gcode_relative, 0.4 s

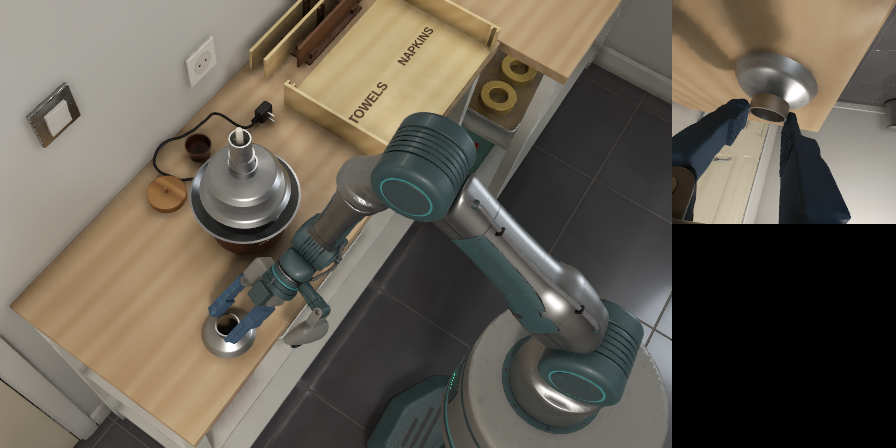R 559 195 47, 29 70 -65, -92 38 0, 44. Base. Camera 242 504 1329, 19 -42 -89, -86 -51 6

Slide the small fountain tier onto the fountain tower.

G91 G1 X1.3 Y-8.8 Z46.1 A0.0 B0.0 C0.0 S34.2
